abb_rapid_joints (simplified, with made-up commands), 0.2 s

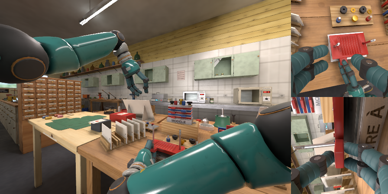R joints 78 13 -98 75 -8 -96 -60, 601 -19 58, 95 -27 -13, -12 4 -99, 10, tips 0 -14 145, 12 13 147, -12 13 147. L joints 92 20 -15 53 55 -97 87, 659 25 308, 27 -43 -86, -64 -75 18, 30, tips 0 24 145, 12 -23 147, -12 -23 147. Torso joints 471. Base. Head 1 1. Camera 198 1 292, 100 1 -3, 1 -100 0
T_ROB_R: MoveAbsJ [78.1,13.4,-97.6,75.0,-7.6,-96.4,-60.2], v10, fine, tool0;
T_ROB_R: g_MoveTo 9.8;
T_ROB_R: Set_thumb [0.0,-13.9,145.3];
T_ROB_R: Set_index [11.5,13.3,146.8];
T_ROB_R: Set_middle [-11.5,12.8,146.6];
T_ROB_L: MoveAbsJ [91.8,20.4,-15.3,52.9,55.3,-97.3,86.9], v10, fine, tool0;
T_ROB_L: g_MoveTo 29.9;
T_ROB_L: Set_thumb [0.0,24.2,145.4];
T_ROB_L: Set_index [11.5,-22.7,146.6];
T_ROB_L: Set_middle [-11.5,-22.9,146.5];
Set_torso [470.7];
Set_base [0.0,0.0,0.0];
Set_head [0.8,1.4];

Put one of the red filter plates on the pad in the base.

T_ROB_R: MoveAbsJ [78.0,13.5,-97.8,75.8,-7.8,-97.2,-60.2], v20, fine, tool0;
T_ROB_R: g_MoveTo 15.1;
T_ROB_R: Set_thumb [0.0,-16.9,145.3];
T_ROB_R: Set_index [11.5,16.3,146.8];
T_ROB_R: Set_middle [-11.5,16.8,146.6];
T_ROB_L: g_MoveTo 30.0;
T_ROB_L: Set_thumb [0.0,23.7,145.3];
T_ROB_L: Set_index [11.5,-22.6,146.5];
T_ROB_L: Set_middle [-11.5,-23.0,146.5];
Set_base [0.3,0.0,0.0];
